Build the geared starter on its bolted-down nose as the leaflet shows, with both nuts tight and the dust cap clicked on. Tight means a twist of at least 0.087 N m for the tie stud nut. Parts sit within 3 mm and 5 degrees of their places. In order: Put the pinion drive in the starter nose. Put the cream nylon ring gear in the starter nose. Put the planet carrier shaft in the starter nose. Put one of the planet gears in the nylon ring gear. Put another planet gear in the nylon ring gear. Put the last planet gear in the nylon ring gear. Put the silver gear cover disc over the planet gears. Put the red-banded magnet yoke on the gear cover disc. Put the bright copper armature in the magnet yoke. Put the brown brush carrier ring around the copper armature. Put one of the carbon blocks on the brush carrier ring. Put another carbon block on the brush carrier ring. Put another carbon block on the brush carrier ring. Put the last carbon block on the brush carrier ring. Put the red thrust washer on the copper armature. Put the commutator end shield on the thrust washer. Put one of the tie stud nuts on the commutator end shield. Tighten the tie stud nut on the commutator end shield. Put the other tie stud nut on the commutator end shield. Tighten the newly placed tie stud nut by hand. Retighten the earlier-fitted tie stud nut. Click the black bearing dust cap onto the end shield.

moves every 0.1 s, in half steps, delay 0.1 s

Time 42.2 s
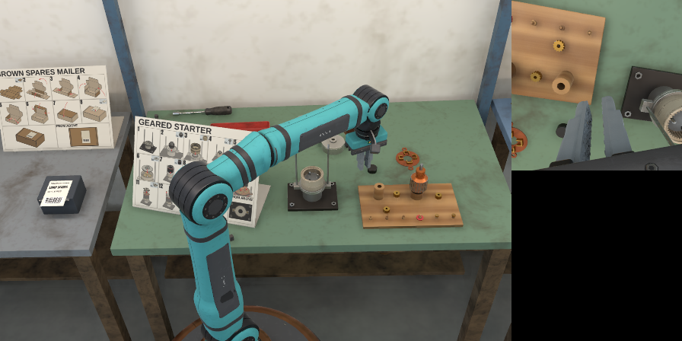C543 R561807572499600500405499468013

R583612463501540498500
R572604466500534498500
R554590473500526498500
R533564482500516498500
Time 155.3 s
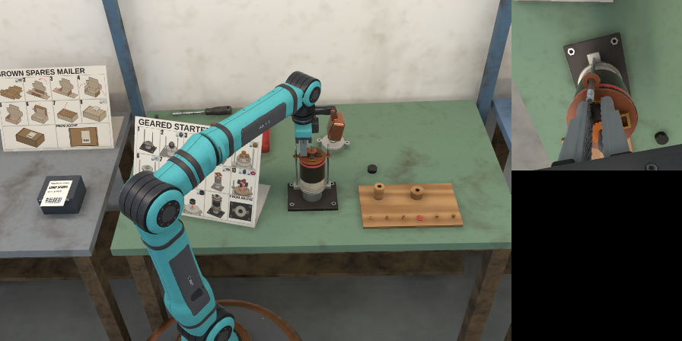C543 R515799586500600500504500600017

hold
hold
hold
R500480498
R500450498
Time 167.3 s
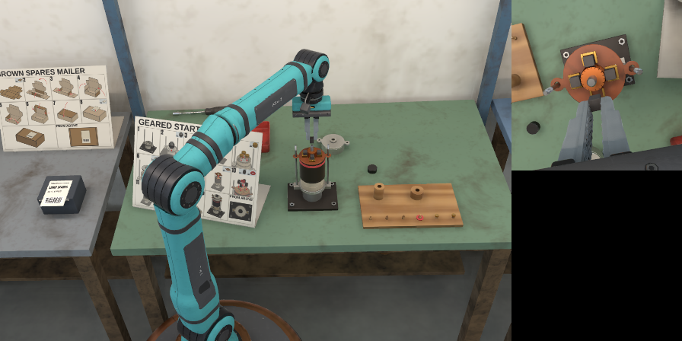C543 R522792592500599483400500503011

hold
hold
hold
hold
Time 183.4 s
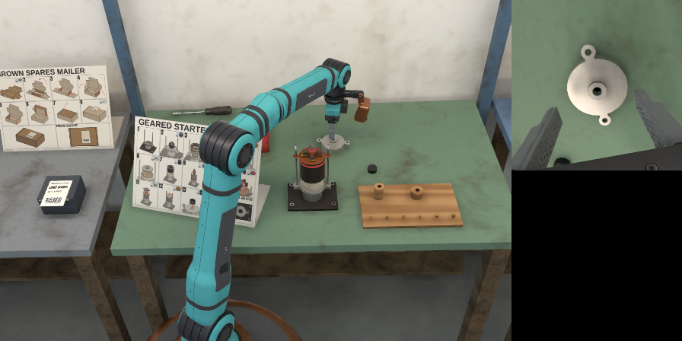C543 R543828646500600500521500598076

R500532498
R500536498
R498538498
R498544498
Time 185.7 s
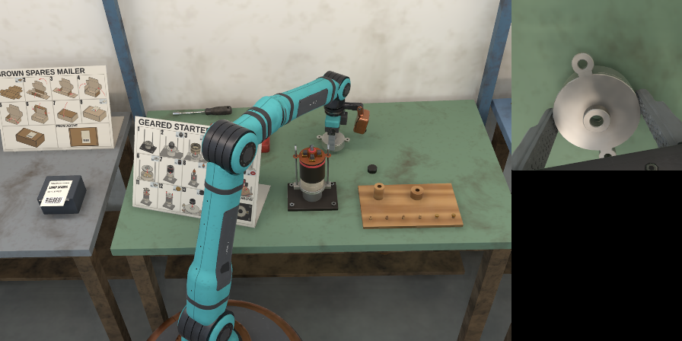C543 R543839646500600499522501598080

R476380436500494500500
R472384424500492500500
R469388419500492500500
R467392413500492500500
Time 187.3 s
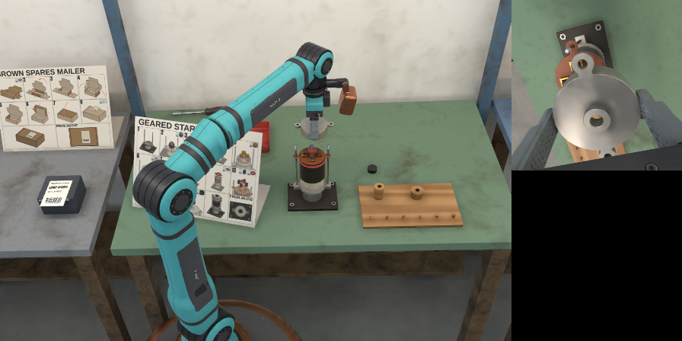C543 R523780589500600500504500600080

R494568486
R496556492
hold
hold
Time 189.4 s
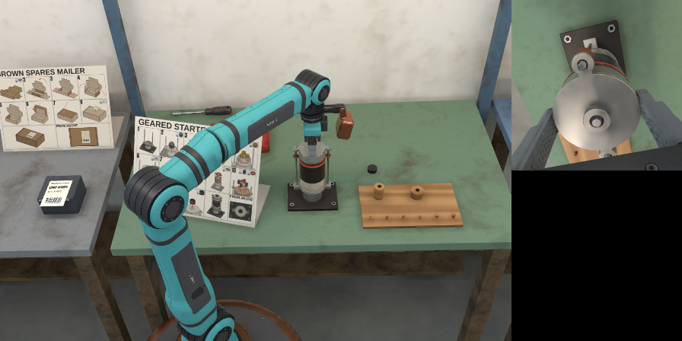C543 R521798586500600500503500600080

hold
R498498496500500500512
hold
hold
R500498498
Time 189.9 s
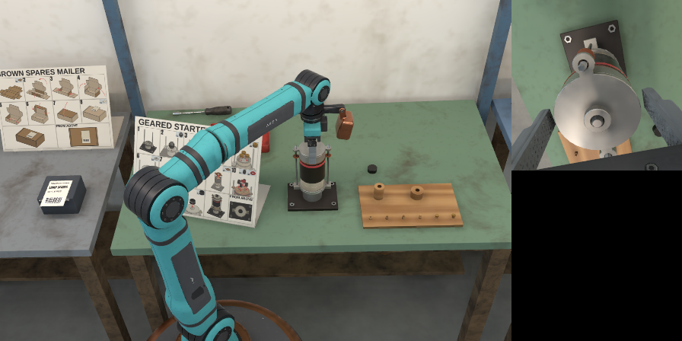C543 R521798585500600500503500600092

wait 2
R498490498
R498462498
R504438496500498500500
R520426489500492500500
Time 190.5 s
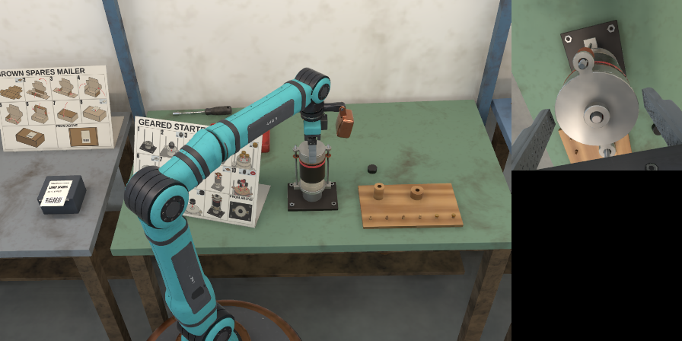C543 R521795586500600500503500600092

R540436483500482500500
R566460475500468500500
R584482469500458500500
R598504466500452500500
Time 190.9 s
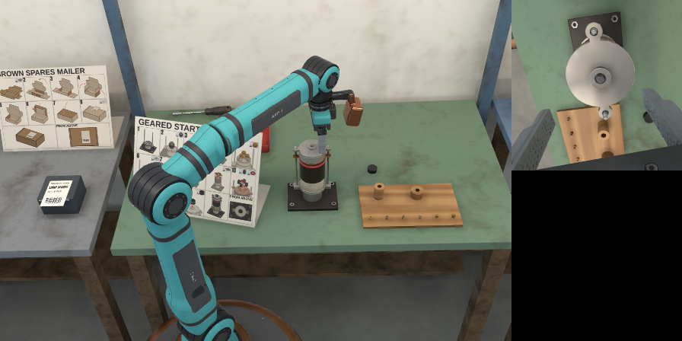C543 R528786583500600500491500600092

R603518465500450500500
R603526463500450498500
R604532462501448498500
R603534462501448498500
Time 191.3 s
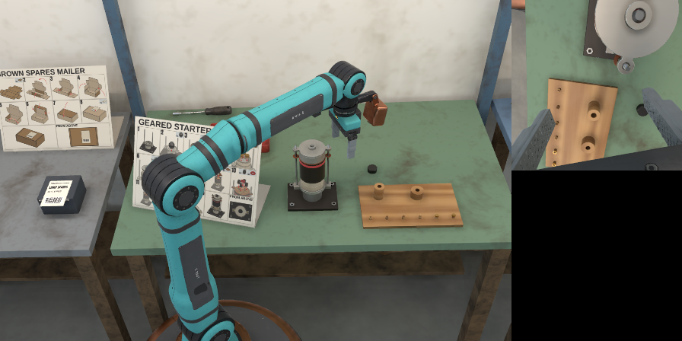C543 R548790577500600500459500591092

R604538463501448498500
R602542462498450499500
R603546462498450499500
R603548462498450499500
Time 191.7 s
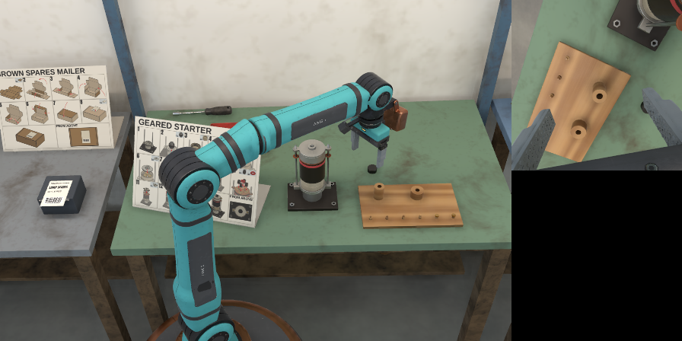C543 R565797571500600500434500576092

R604550463501450498500
R603552462501450499500
R604554461500450500500
R604556463500448500500
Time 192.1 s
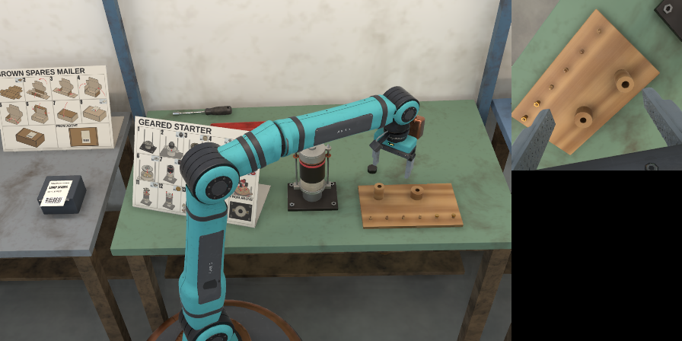C543 R580804566500600500417500556092

R604560463499448498500
R603564463499448498500
R601568462499450498500
R601574462500452500500
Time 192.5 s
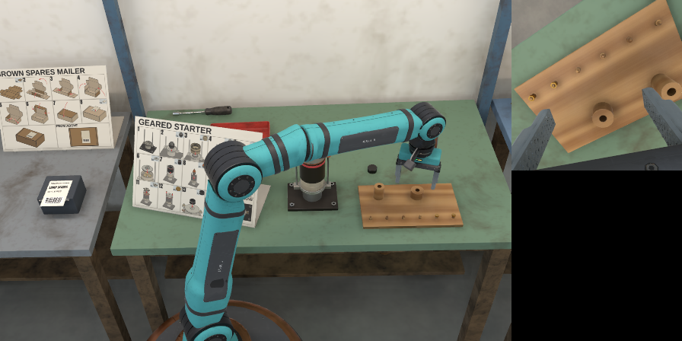C543 R598815561500600500404500529092

R593576467502456499500
R570576474500466500500
R544562482500476498500
R521538490
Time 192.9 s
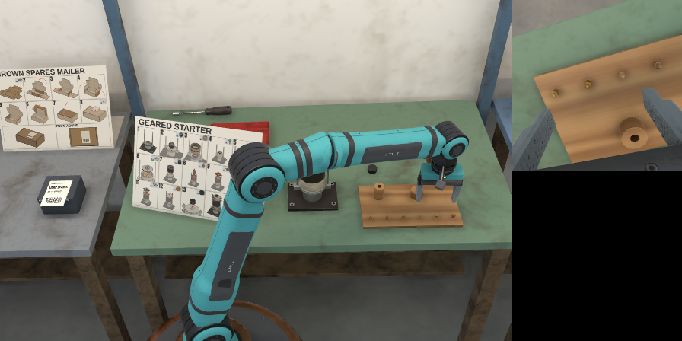C543 R612828556499600500400499506092

hold
hold
hold
R500522498500500500460
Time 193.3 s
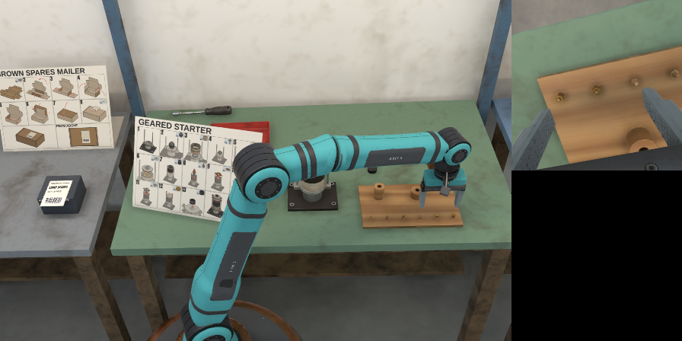C543 R614831555500600500400500502092

R500546498500500500460
R500562498500500500460
R500558498500500500467
R498538498
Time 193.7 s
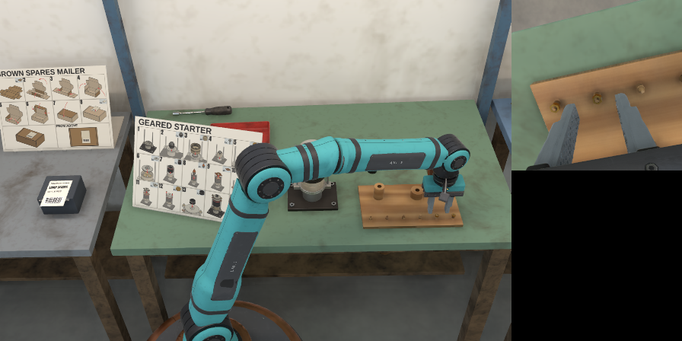C543 R614839555500600500400500502028

hold
hold
hold
hold
R500498498502500500476
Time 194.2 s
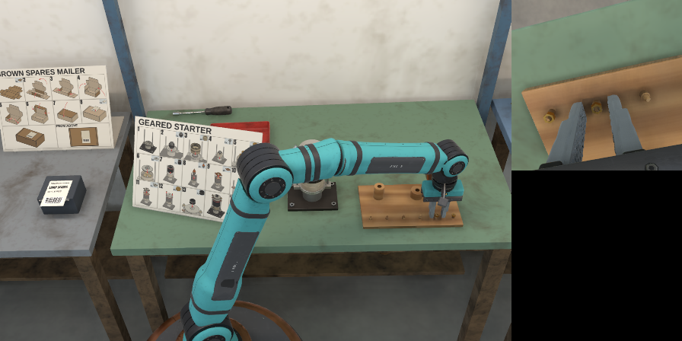C543 R614842555500600500400500502024

hold
hold
R498498498
hold
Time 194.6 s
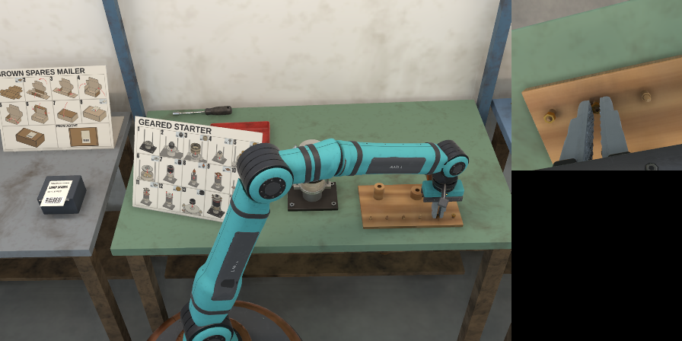C543 R614842555500600500400500502009

hold
R498482498
R498452498
R488420502500492500500
R468398511500478500500
R442394519500460500500
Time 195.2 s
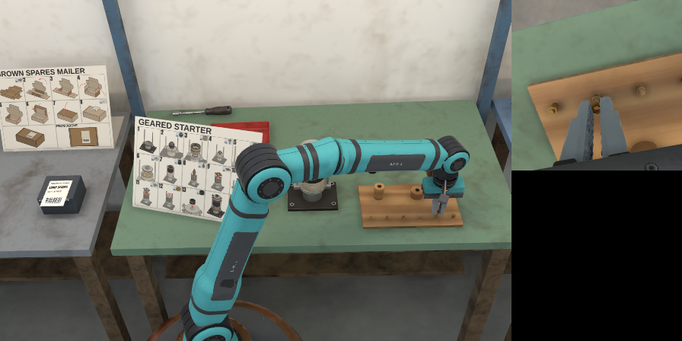C543 R614837555500600500400500501009

R421396528500444500500
R407404533500432500500
R401412536500426500500
R399418535500426500500
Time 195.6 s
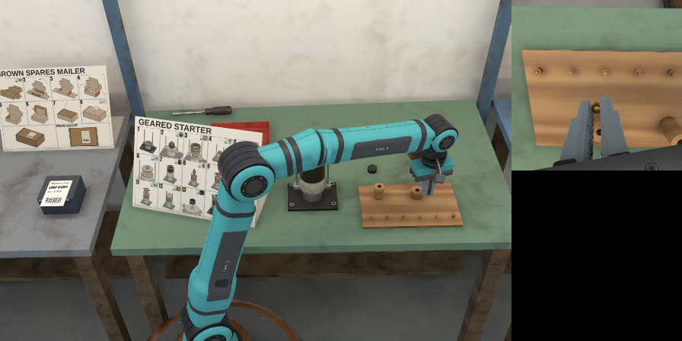C543 R601818560501600500405501468009

R398424535499426502500
R398428535499426502500
R396432536501424503500
R397434536502424501500
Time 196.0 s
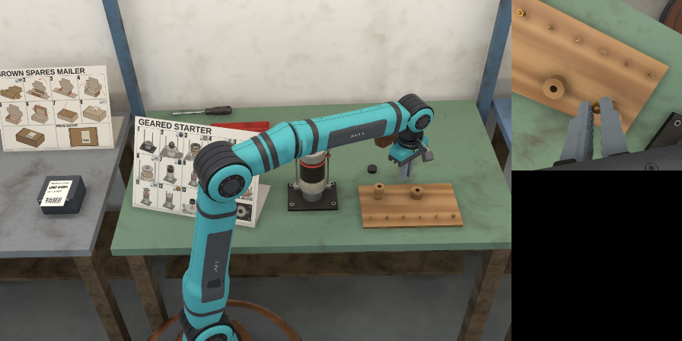C543 R586807566501600500423500436009

R397438535501424501500
R397440536501424502500
R397444534501426502500
R397446534500426500500
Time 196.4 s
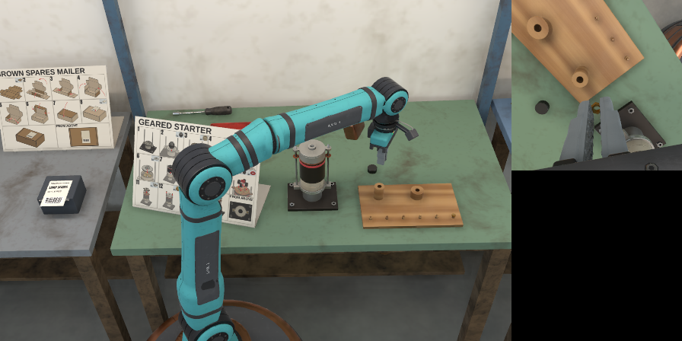C543 R569797572500600500458500409009

R398450535500426500500
R397452535500424500500
R397456536500426502500
R402462534500428502500
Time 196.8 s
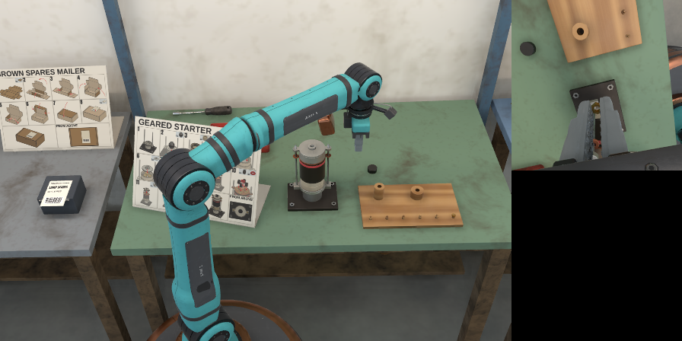C543 R552789578501600500500500400009

R408474532500432502500
R425492525500444502500
R448514517500462500500
R471522507500480500500
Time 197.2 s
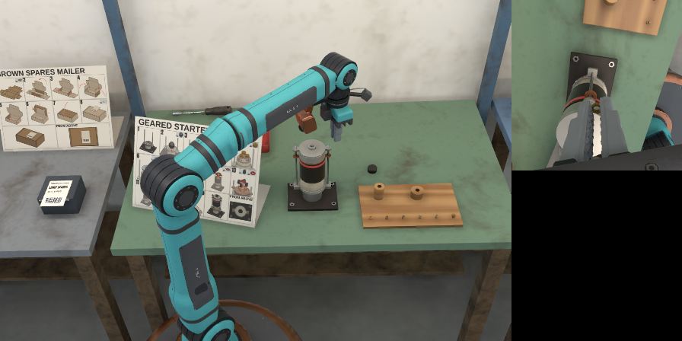C543 R536785584500600500541500409009

R486516502
R494506499502496501500
hold
hold
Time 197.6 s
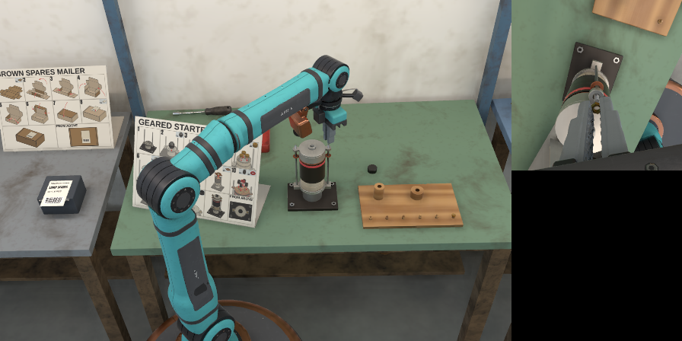C543 R534787585500600500547500411009

hold
R499498497
R499502497
R497506496
R497510496
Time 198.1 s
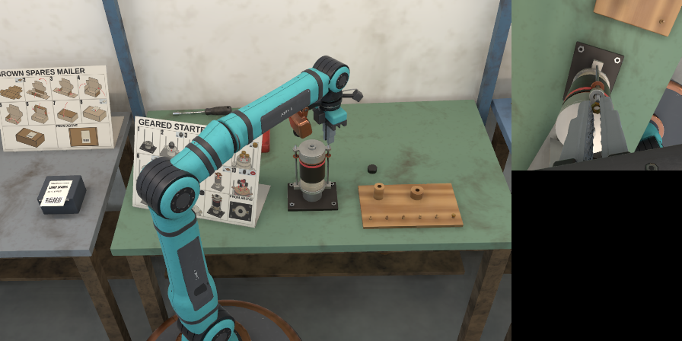C543 R534788585500600500547500412009

R497510496
R499512497
R499512497
R499514497
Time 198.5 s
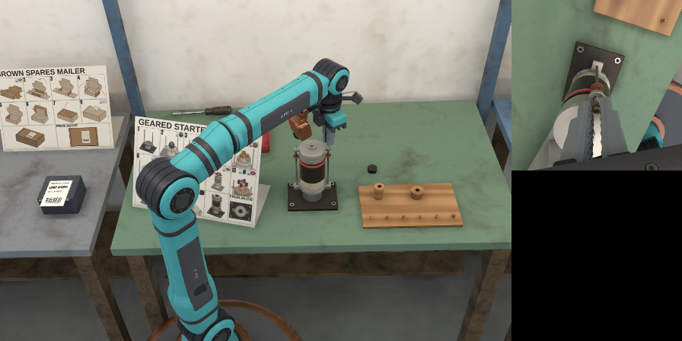C543 R533790585500600500547500412009

R499514497
R499512497
hold
hold
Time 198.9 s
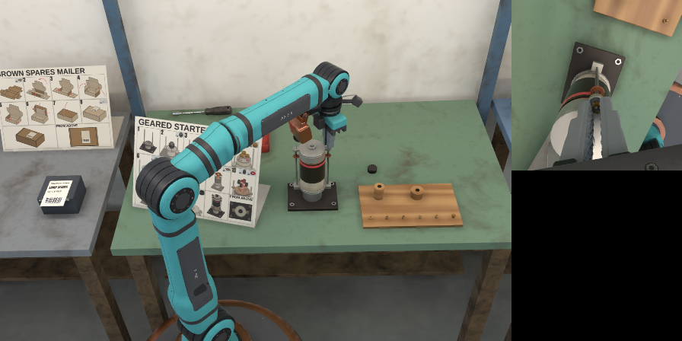C543 R534792585500600500547500412009

hold
R499498497500546500500
R499498497500592500500
R499498497500628500500
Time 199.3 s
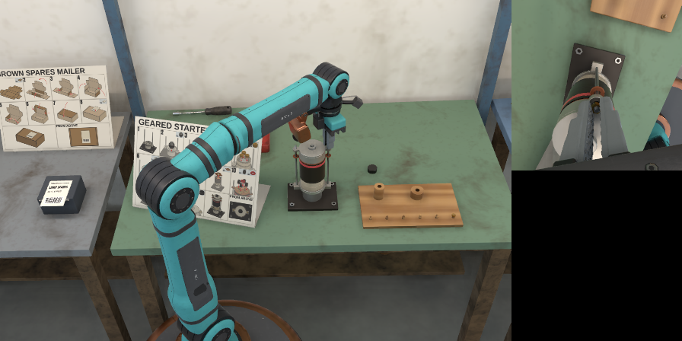C543 R534793585500600500527500404009

R499498498500640500500
R498498498500644500500
R500498498500644500500
R499498498502644499500
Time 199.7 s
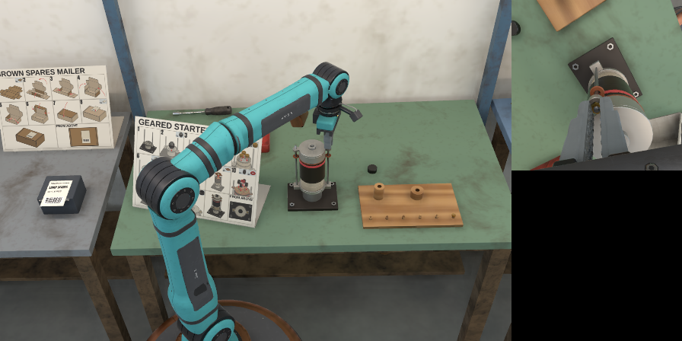C543 R533793585500600500458499409009

R499498498502644499500
R499498499501644499500
R498498499501644498500
R499498497501644498500
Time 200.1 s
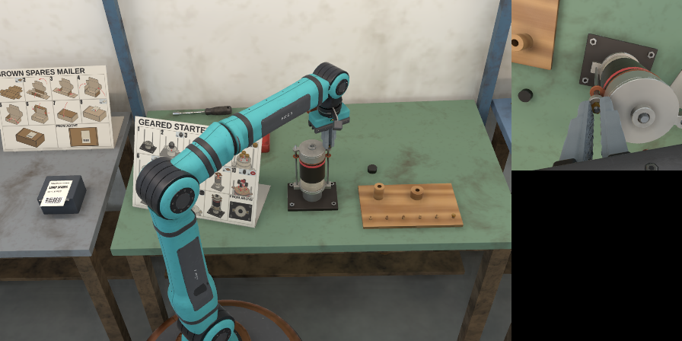C543 R533793585500600500405500469009

R500498498500644498500
R500498498500644500500
R500498498500644500500
R499498498500644500500
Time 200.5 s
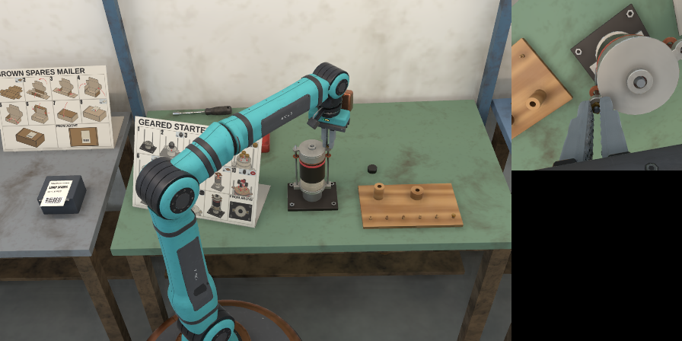C543 R533793585500600500413500550009

R499498498500644497500
R500498497500644497500
R501498498501644498500
R501498498500644500500
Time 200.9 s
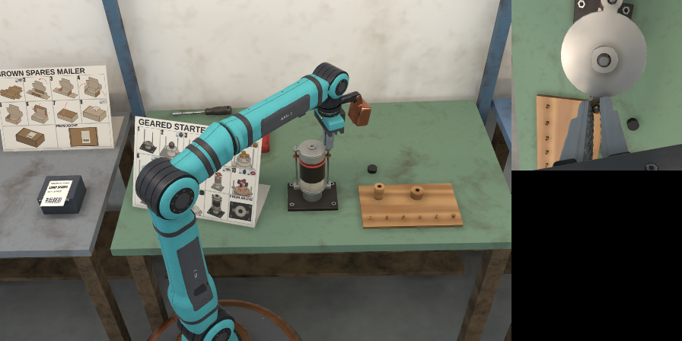C543 R533793585500600500478500598009

R500498498500644500500
R500498498500644500500
R499498498500644500500
R499498498500644500500
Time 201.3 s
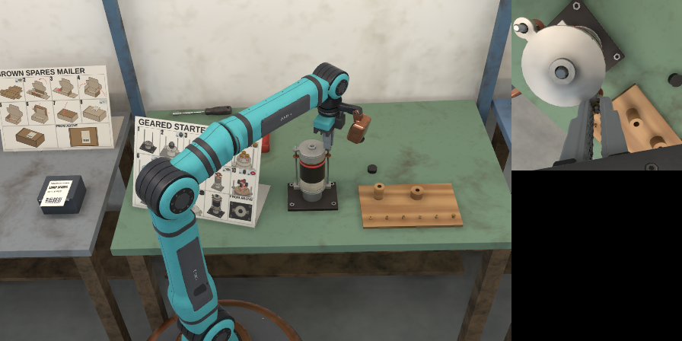C543 R533793585500600500557500582009

R500498497500644500500
R500498497500644500500
R499496497500644500500
R499496498500644500500
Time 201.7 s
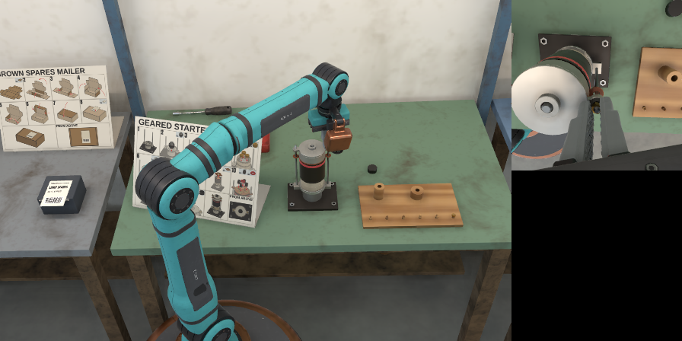C543 R533793585500600500600500503009

R500496498500636502500
R500496498500598502500
R499496498501554502500
hold
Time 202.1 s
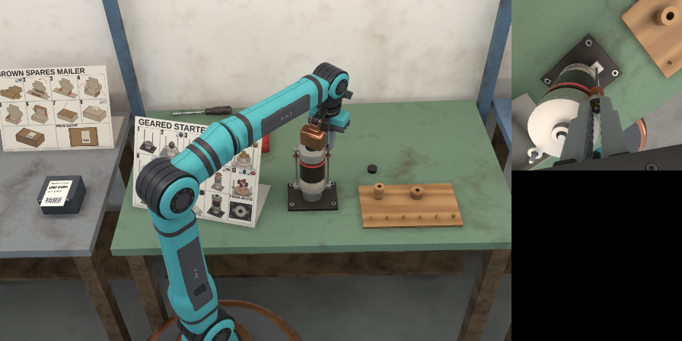C543 R533793585500600500583500445009

hold
hold
hold
R499496498500500500510
R499496498500500500508
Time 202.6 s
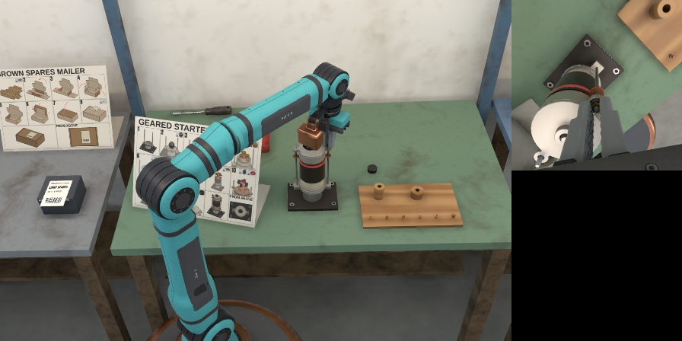C543 R533793585500600500582500442009

hold
hold
R498498497
hold
R498500497500476500500
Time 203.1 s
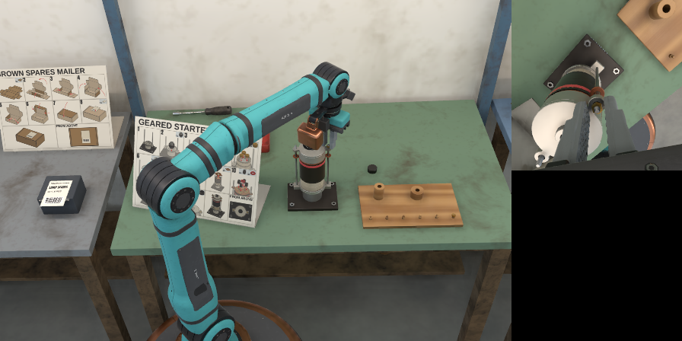C543 R533793585500600500582500442017

R498498497500434500500
R498498497500394500500
R498498496502372499500
R499498496502364499500
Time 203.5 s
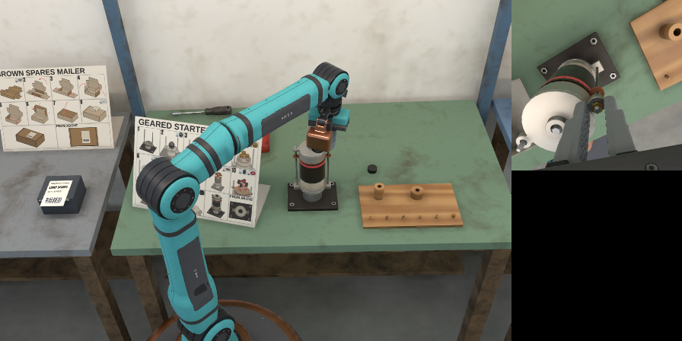C543 R533793585500600500599500487017

R499498496500360500500
R498498498500360500500
R499498498501360498500
R499498497501360498500
